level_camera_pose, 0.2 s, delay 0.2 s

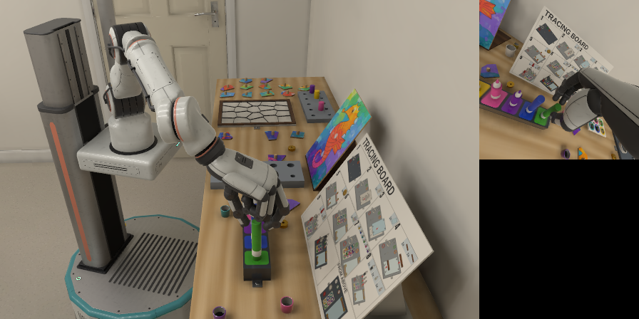R 23 612 750, 4 100 -2, 99 -5 -12, 29, tips 21 42 176, 35 92 178, 9 93 178, -14 60 85, -31 57 77. Base. Camera 766, -1 52 86, 100 2 0
R506653438504600498599495488029t500500500i500500500m500500500r500500500l500500500 B500500500

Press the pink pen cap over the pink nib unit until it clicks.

R506648438504600498599495488029t500499500i499499500m500498500r500498508l501499507
